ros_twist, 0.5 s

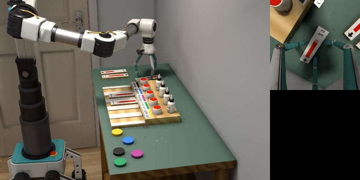R 652 13 11, 0 0 -100, -25 97 0, 74, tips 0 -44 199, 37 22 199, -37 22 199. Base. Camera 410 -1889 842, 8 90 -43, 100 -9 -1

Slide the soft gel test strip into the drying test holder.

twist: {linear: {x: 0.000, y: 0.000, z: 0.000}, angular: {x: 0.00, y: 0.00, z: 0.00}}
gripper: {position: 0.045}
thumb: {thumb_x: 0.000, thumb_y: 0.032, thumb_z: -0.001}
index: {index_x: -0.028, index_y: -0.018, index_z: -0.002}
middle: {middle_x: 0.027, middle_y: -0.018, middle_z: -0.002}
cmd_vel: {linear: {x: 0.000, y: 0.000}, angular: {z: 0.000}}
